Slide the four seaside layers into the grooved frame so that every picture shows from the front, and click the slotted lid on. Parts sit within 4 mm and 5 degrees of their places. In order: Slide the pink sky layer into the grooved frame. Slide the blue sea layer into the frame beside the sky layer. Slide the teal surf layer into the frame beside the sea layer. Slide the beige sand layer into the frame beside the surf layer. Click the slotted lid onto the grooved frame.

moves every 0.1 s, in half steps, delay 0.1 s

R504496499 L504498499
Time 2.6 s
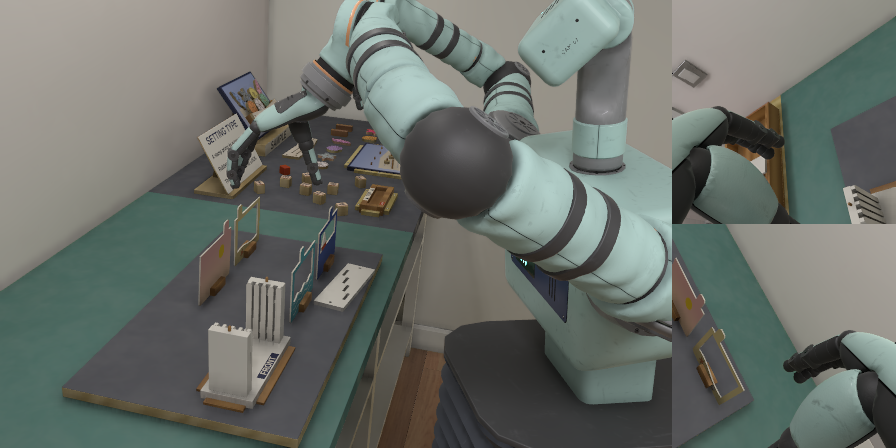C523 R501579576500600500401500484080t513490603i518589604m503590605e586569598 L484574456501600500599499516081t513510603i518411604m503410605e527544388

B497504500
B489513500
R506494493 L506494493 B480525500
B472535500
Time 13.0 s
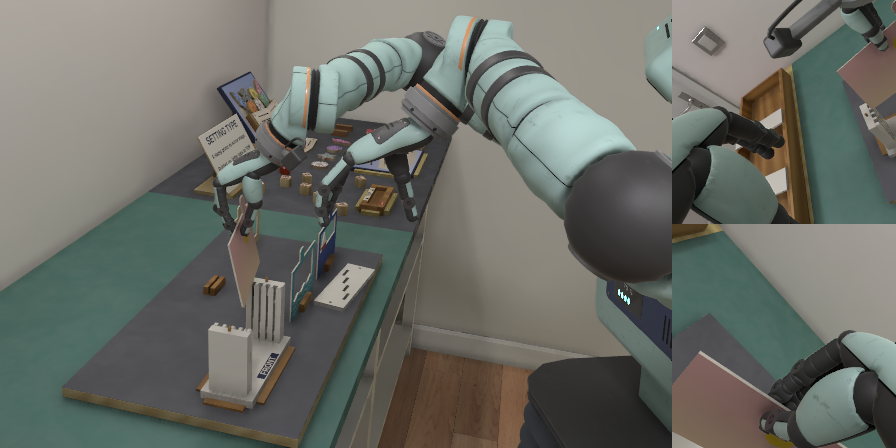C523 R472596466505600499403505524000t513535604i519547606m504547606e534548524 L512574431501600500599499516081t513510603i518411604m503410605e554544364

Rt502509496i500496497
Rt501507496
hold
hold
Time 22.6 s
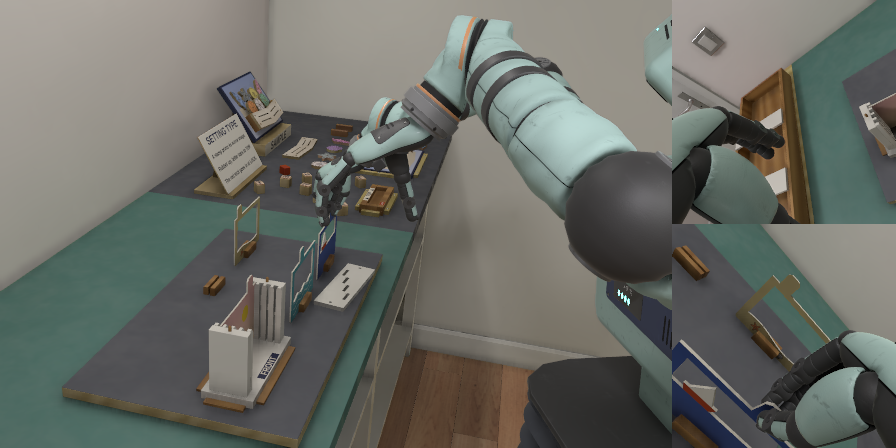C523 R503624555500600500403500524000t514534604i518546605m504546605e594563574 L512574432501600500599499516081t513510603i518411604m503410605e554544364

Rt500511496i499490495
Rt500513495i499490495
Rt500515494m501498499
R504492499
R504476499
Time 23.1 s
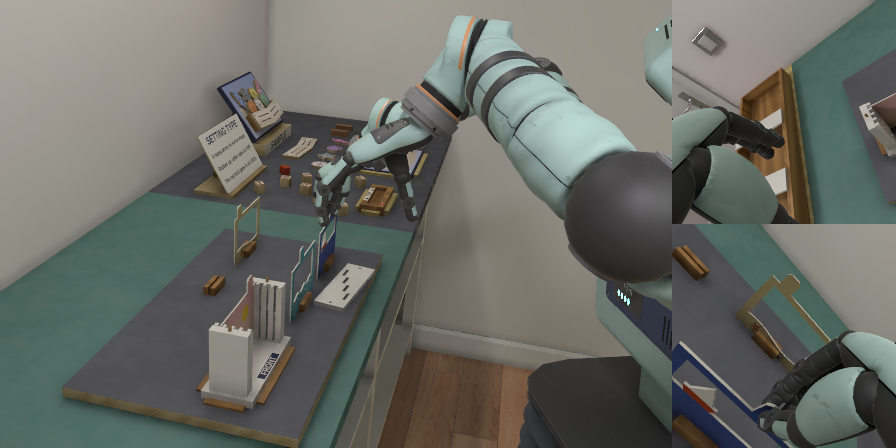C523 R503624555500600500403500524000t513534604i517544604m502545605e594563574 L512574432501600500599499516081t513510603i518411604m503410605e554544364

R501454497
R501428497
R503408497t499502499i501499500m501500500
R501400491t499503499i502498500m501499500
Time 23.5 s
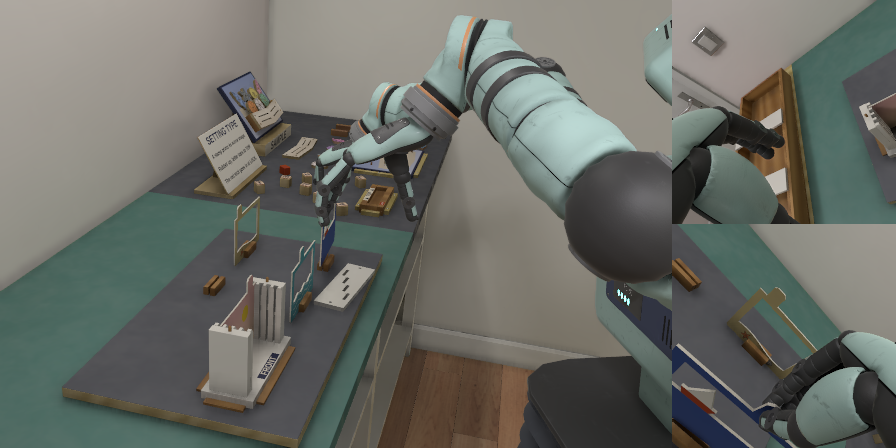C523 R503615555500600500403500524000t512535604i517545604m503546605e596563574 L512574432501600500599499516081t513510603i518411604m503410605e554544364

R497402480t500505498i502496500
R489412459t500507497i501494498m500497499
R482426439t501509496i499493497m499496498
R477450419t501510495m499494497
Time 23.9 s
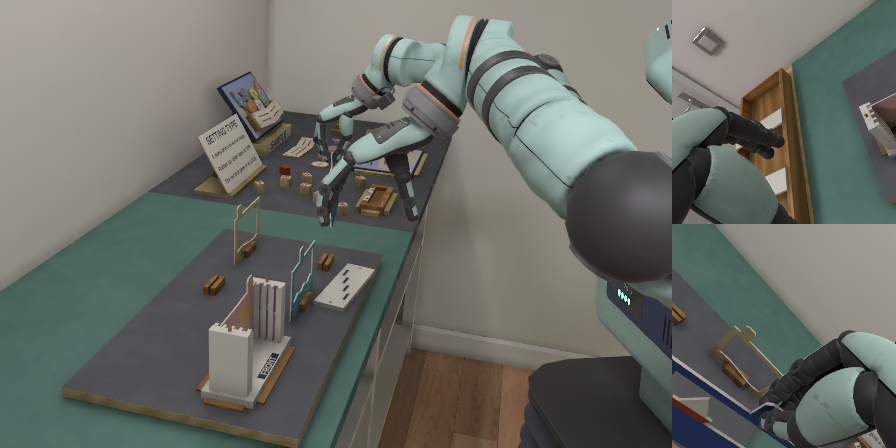C523 R501594551500600500403500524000t512534604i519544605m504547606e593561573 L512574432501600500599499516081t513510603i518411604m503410605e554544364

R475472407
R473486403
R473494403e427476469
R473498403
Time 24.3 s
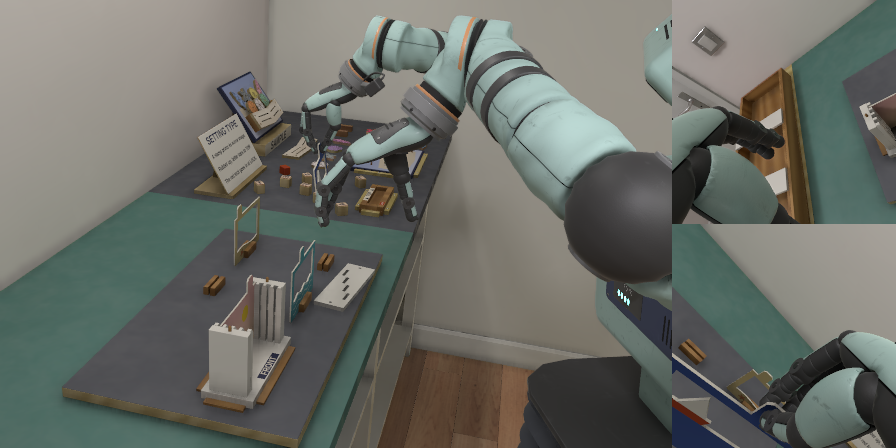C523 R495587532500600501403500524000t512534603i519544605m502546605e578557569 L512574432501600500599499516081t513510603i518411604m503410605e554544364

R472496401
R472498401
R472496401
R473496403
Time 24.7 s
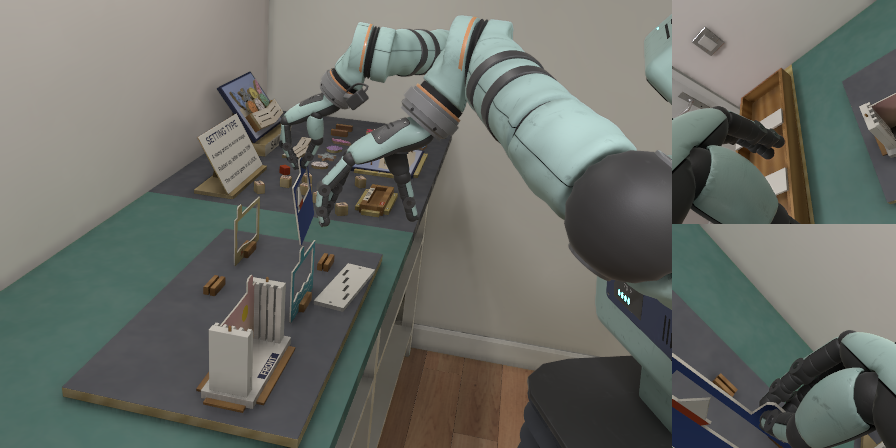C523 R488588510500600501403500524000t512534603i519544605m502546605e562552560 L512574432501600500599499516081t513510603i518411604m503410605e554544364

R475496403
R475496403
R473498403
R474502407e450488422
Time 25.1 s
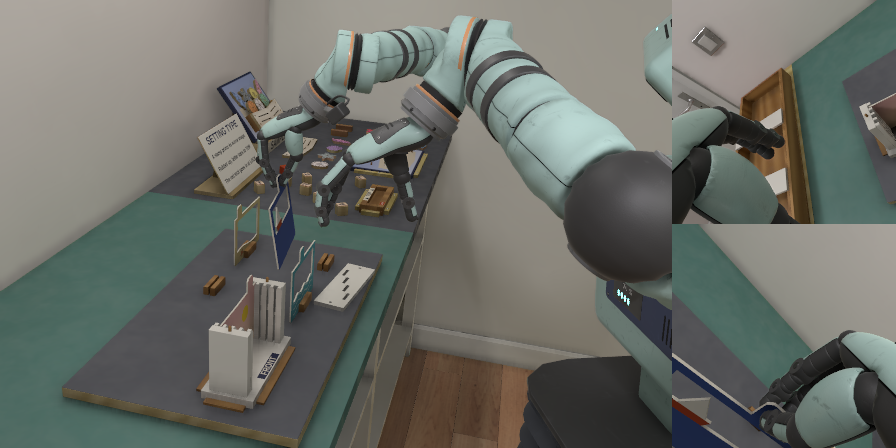C523 R482587489501600501403500524000t512534603i519544605m502546605e547548545 L512574432501600500599499516081t513510603i518411604m503410605e554544364

R477508415e458492426
R483510436
R491508458
R497504480
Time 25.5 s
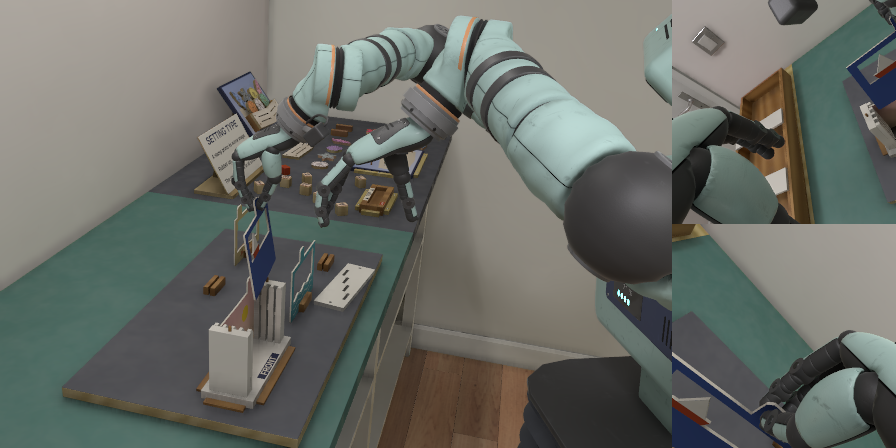C523 R476590471501600501403500524000t512534603i519544605m502546605e538546530 L512574431501600500599499516081t513510603i518411604m503410605e554544364

hold
hold
hold
hold
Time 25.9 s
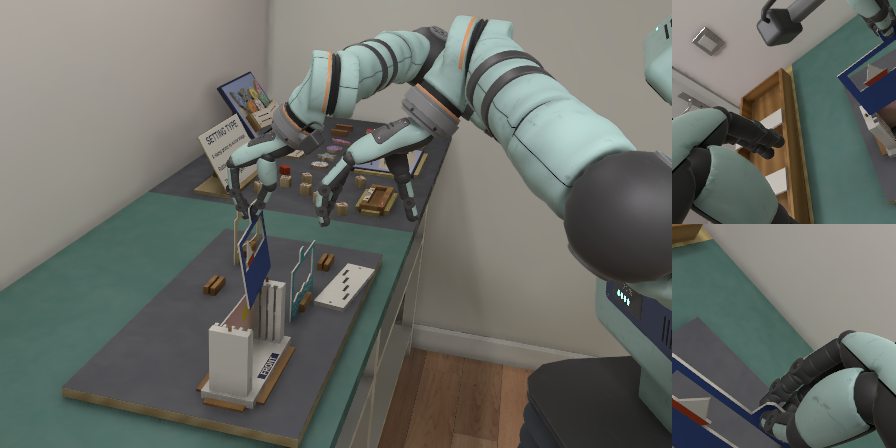C523 R475590469500600500403500524000t512534603i519544605m502546605e537546528 L512574432501600500599499516081t513510603i518411604m503410605e554544364

R504498499500504506500
R504500499502510512500
R504502499503512514500
R506502498504512516500
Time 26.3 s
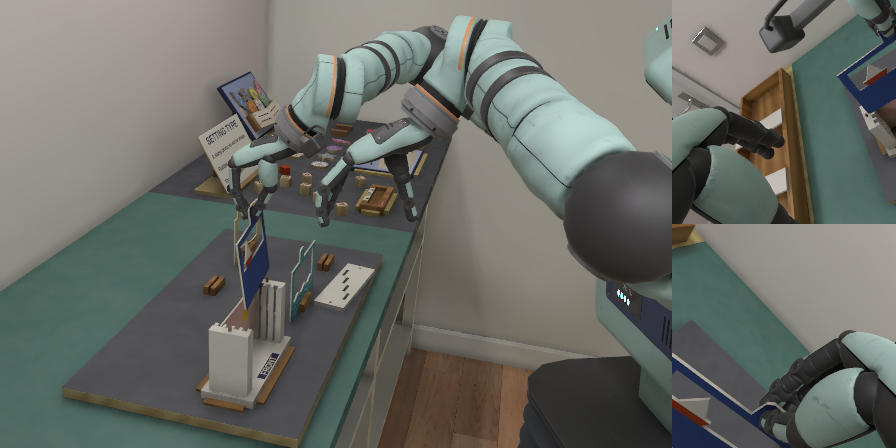C523 R475591469496600501404496527000t512534603i519544605m502546605e537546528 L512574431501600500599499516081t513510603i518411604m503410605e554544364

R506502498504512516500
R504504499504510511500
R504510499503506508500
R504516499
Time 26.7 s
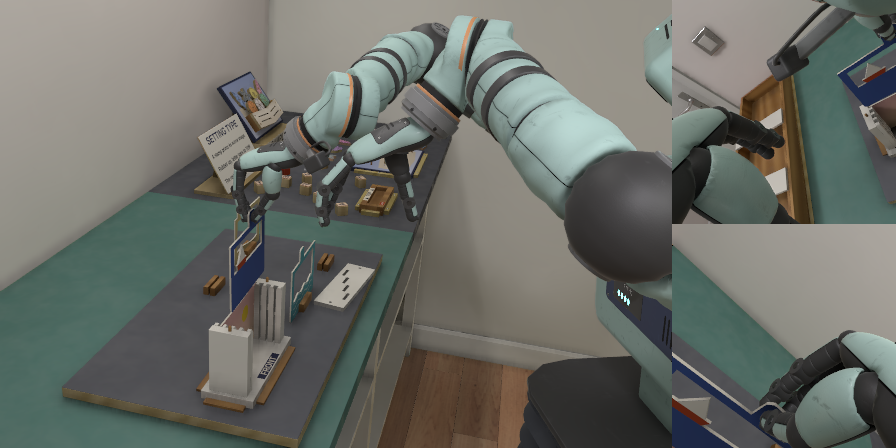C523 R475592468486599504407486535000t512534603i519544605m502546605e537545526 L512574431501600500599499516081t513510603i518411604m503410605e554544364

R502518499
R502518499
R504518499
R504516501
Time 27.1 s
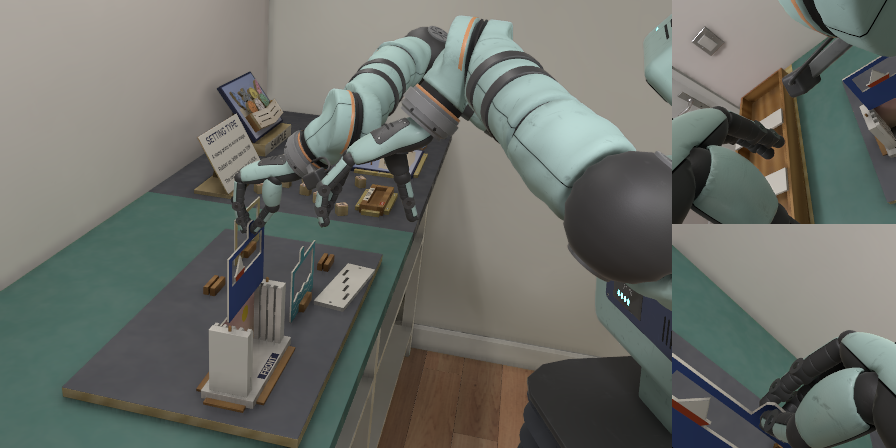C523 R475597468484599505408483536000t512534603i519544605m502546605e536546525 L512574431501600500599499516081t513510603i518411604m503410605e554544364

R503510501
R502502499
hold
hold
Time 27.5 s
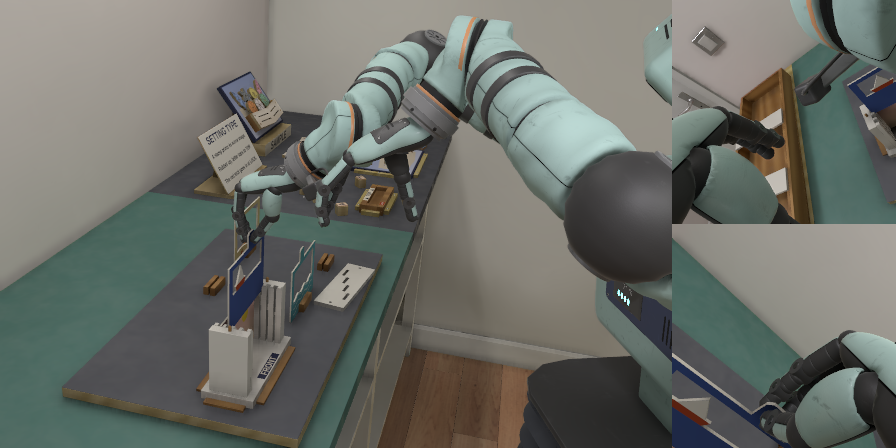C523 R475600468484599505408483536000t512534603i519544605m502546605e535547526 L512574431501600500599499516081t513510603i518411604m503410605e554544364

R502514499
R502536499
R502552499
R502558499
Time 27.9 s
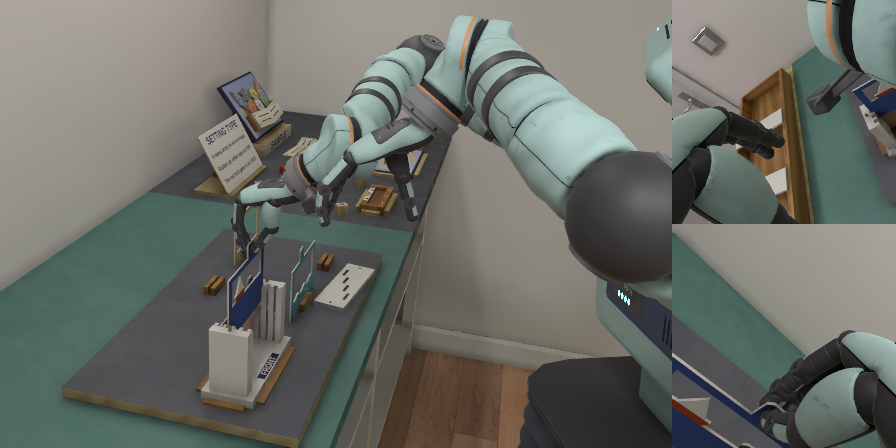C523 R475605469484599505408483536000t512534603i519544605m502546605e534549525 L512574431501600500599499516081t513510603i518411604m503410605e554544364

R504558499498498501500
R504552499
R502538499
R502524499
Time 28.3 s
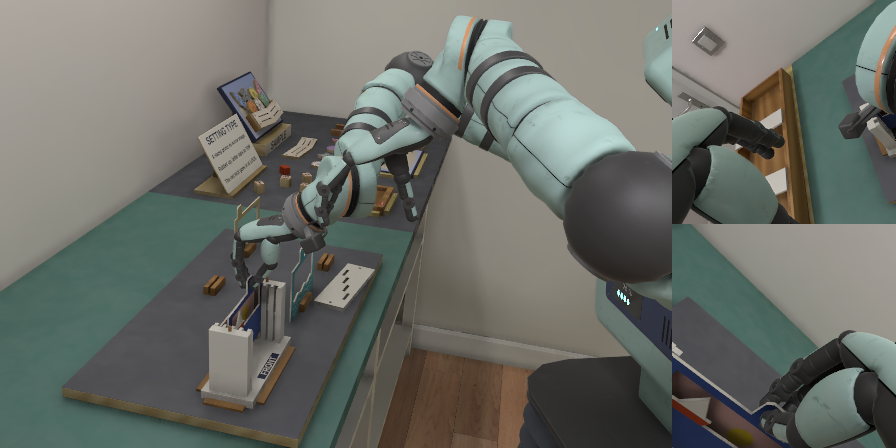C523 R475617468484599504408483535000t512534603i519544605m502546605e531555525 L512574431501600500599499516081t513510603i518411604m503410605e554544364

R504510499
R504500499
hold
hold
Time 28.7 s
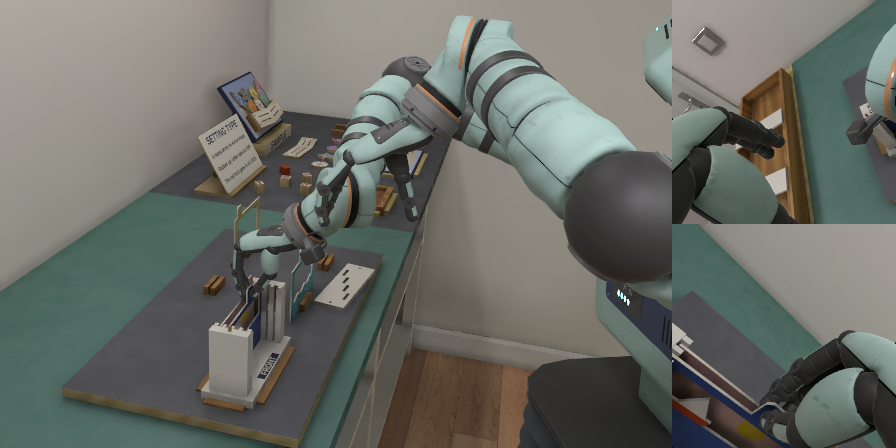C523 R475621468484599504408483535000t512534603i519544605m502546605e531557525 L512574431501600500599499516081t513510603i518411604m503410605e554544364

Rt500501500i499500500m501500500
R502492499t500499500i500499500m500499500
R503474501i500501500m500501500
R504454505t500499500i501501500m499502500
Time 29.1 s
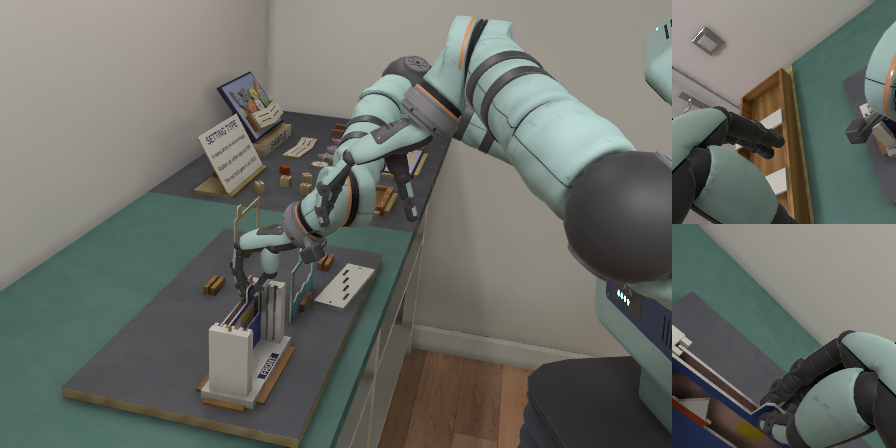C523 R475620468484599504408483535000t512533604i519545605m503546606e531557525 L512574431501600500599499516081t513510603i518411604m503410605e554544364

R515442529499496498500t500499500i500503500m500503500
R525442557500494494500t500498500i500503500m500503500
R534464581498494490500t500491501i500510500m500509500
R538486597498492488500t500489501i500511500m500510500
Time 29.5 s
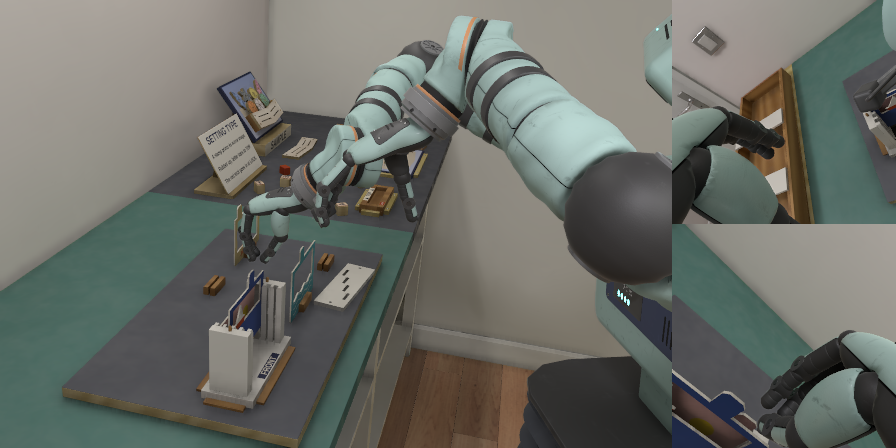C523 R479609477487599503406486532004t512531603i519548605m502549605e536552533 L512574431501600500599499516081t513510603i518411604m503410605e554544364

R539496601499492485500i499509500m501508500
R538500599499492485500i499505500
R539512594498492488500
R535526585498492490500
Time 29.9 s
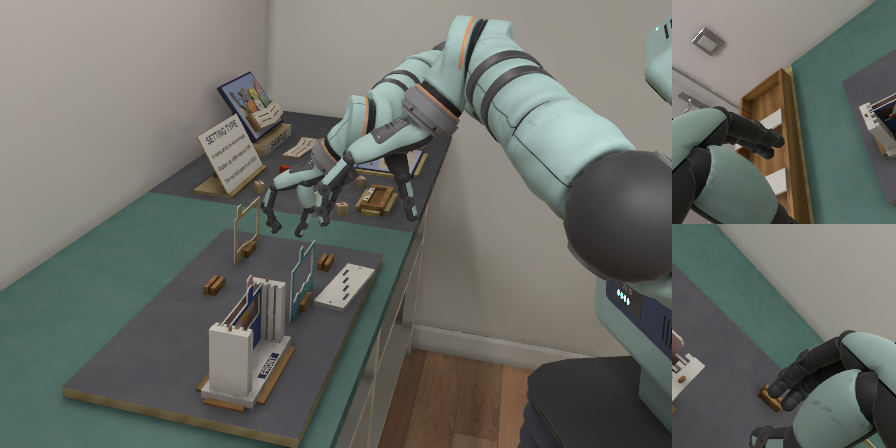C523 R487609499496600501404496526024t512521604i518558605m503558605e551554553 L512574432501600500599499516081t513510603i518411604m503410605e554544364

R525544557
R512556526
R505552507501500497500
R502538499t500499500e490506497
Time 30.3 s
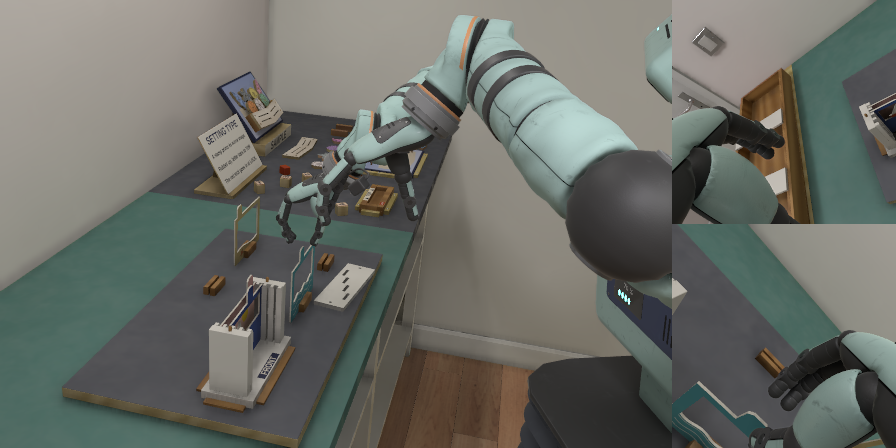C523 R491620510500600500403500524025t512521604i518558605m503559605e560559562 L512574432501600500599499516081t513510603i518411604m503410605e554544364

R501518497e492500495
hold
hold
R504496499
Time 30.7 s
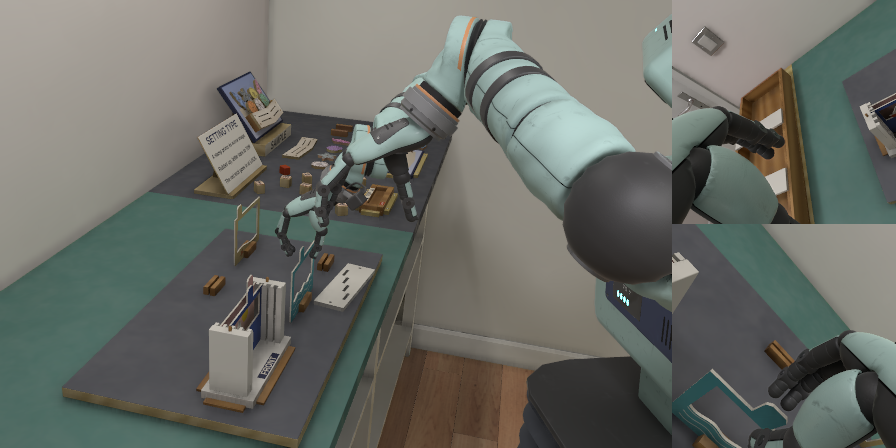C523 R491624510500600500403500524025t512520604i518558605m503559605e559560562 L512574432501600500599499516081t513510603i518411604m503410605e554544364

Rt501506500i500494500m500494500
Rt502516499i500491500m500489500
Ri500491500m500488500
Ri499490499
